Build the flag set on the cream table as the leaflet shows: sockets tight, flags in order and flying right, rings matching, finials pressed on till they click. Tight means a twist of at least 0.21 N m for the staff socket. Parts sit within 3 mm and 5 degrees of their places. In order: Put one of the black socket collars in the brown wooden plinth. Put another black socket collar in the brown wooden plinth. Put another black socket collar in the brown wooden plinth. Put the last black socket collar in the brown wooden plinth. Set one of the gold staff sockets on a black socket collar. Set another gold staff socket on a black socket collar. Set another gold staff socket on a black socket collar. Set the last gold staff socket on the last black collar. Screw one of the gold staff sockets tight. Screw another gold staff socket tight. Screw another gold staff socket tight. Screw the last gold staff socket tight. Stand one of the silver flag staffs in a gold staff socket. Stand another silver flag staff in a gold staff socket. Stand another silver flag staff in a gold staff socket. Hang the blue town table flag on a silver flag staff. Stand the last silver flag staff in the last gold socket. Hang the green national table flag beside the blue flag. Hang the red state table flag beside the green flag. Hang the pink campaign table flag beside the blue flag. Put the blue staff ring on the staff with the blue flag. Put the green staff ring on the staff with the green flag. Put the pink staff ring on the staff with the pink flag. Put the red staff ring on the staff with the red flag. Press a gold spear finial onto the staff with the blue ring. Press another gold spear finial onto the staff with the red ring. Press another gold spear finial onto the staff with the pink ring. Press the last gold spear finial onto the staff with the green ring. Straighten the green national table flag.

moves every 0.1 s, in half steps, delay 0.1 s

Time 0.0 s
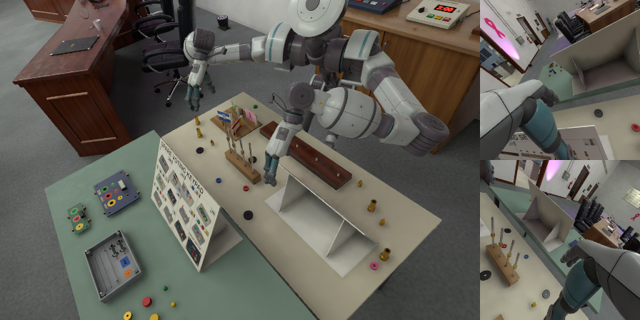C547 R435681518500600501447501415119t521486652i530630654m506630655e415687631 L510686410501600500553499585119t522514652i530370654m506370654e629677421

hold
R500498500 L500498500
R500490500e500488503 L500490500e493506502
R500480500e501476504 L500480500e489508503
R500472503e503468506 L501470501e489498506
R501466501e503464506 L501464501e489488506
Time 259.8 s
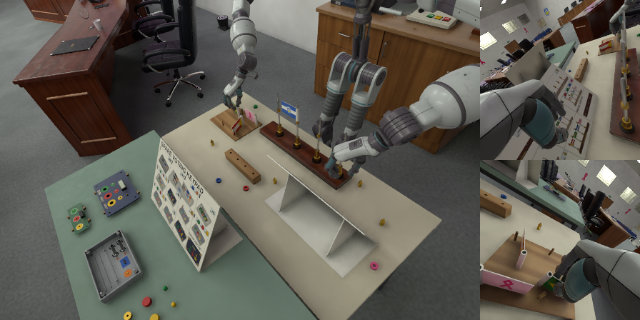C547 R462738576500600500409500459003t522546653i533569655m509571654e489628689 L565696404500600500599500486026t521465653i534419655m509419654e693607429

Rt500504500m500495500
Rt500502499m500499499
Rt501507497i499497498m500498498
Rt501511496i499495498m499496497
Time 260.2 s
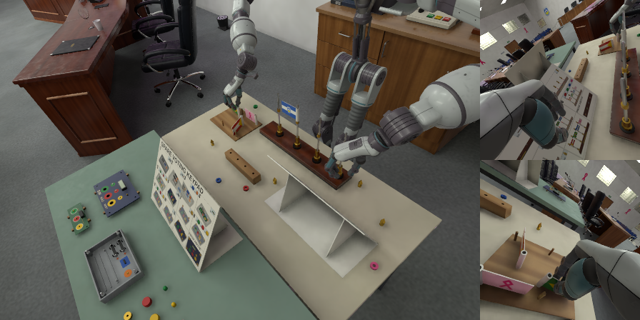C547 R462738576500600500409500459000t521547654i534566655m509568655e489628689 L565696404500600500599500486026t521465653i534419655m509419654e693607430

Ri499495498
R500498500m499495498
R500486500m500495498
R501468499
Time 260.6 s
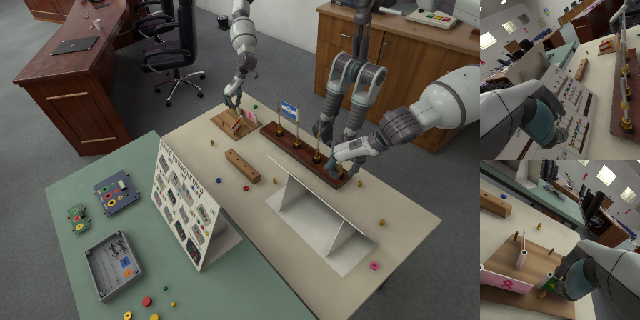C547 R462738576500600500409500459000t521549653i534565655m509568654e489628689 L565696404500600500599500486026t521465653i534419655m509419654e693607429

R501440496i499494498e499472510
R504418490e497464511
R511408469e491472497
R520412445501498499500e481484476
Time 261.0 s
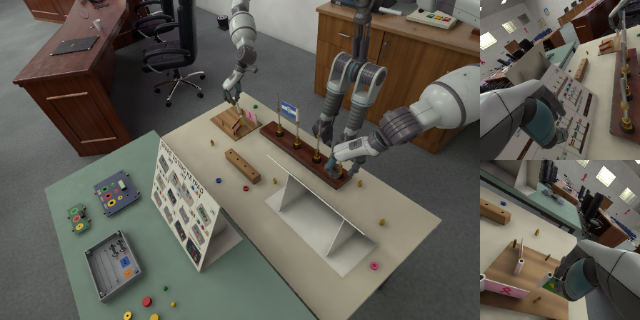C547 R462726575500600500409500459000t521549653i534565654m509567654e489623691 L565696404500600500599500486026t521465653i534419655m509419654e693607429

R526422425501496499500e470496454
R528434413e465504438
R530442406500496500500e461508426
R530442403500496500500e461506417
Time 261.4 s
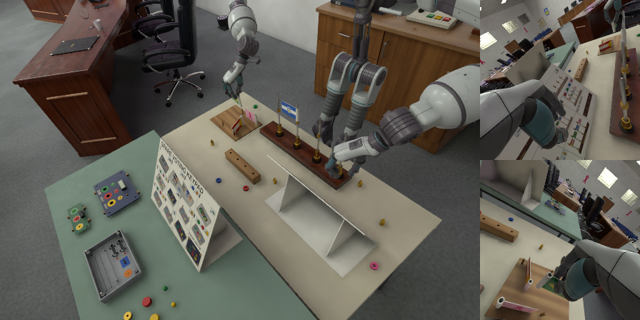C547 R468710561501600500409501458000t521549653i534565654m509567654e484622683 L565696405500600500599500486026t521465653i534419655m509419654e693608429

R537456405501494499500e462510410
R535454400e465508404
R537456402501496501500e469506400
R542458405501494501500t502510497e473506399
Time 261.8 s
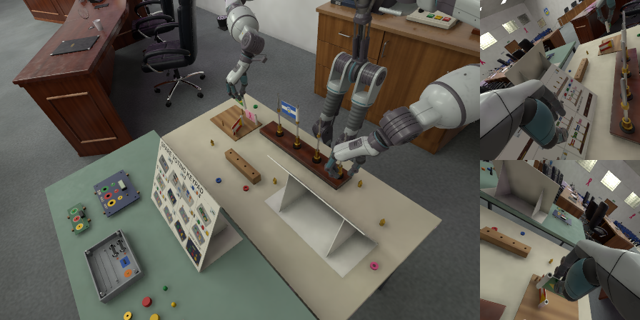C547 R474699540501600500411500455000t521549653i534565654m509567654e476623665 L565696404500600500599500486026t521465653i534419655m509419654e693607429

R547456406500494500500e477502400
R552458409500494500500e482500398
R558456414e486498397
R562454418500496500500e490496398
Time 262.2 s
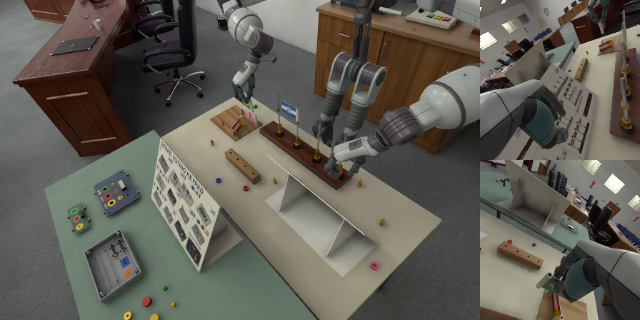C547 R484690520500600500413500451000t522549653i534565655m509567654e471624643 L565696404500600500599500486026t521465653i534419655m509419654e693607429

R570456423500494500500e493496398
R574456427500494500500e499494398
R580456432500496500500e504492398
R584456437500496500500e508490399
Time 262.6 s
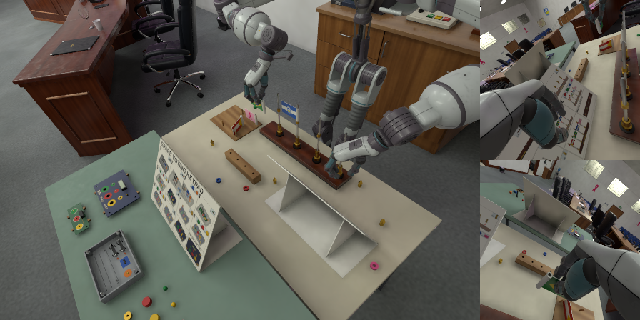C547 R499680504500600500415500448000t522549653i534565655m509567654e470623621 L565696404500600500599500486026t521465653i534419655m509419654e693607429

R587458442500494500500e513490401
R591460446500494500500e516490401
R594458449500496500500e521490401
R594460452500496500500e525488399
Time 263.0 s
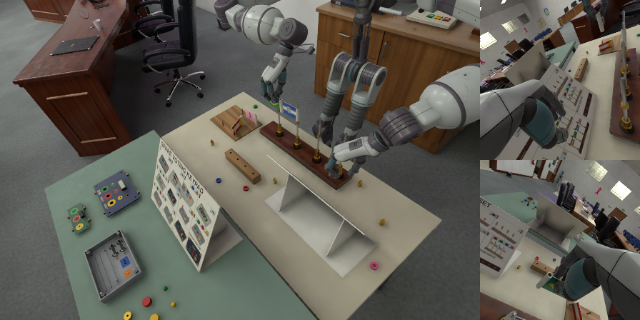C547 R517671491500600500416500445000t522549653i534565655m509567654e472621600 L565696404500600500599500486026t521465653i534419655m509419654e693607429

R594462452500494500500e530480401
R594466452500494500500e531444399
R590470453500496500500e533410403
R580480458500496500500e536428415
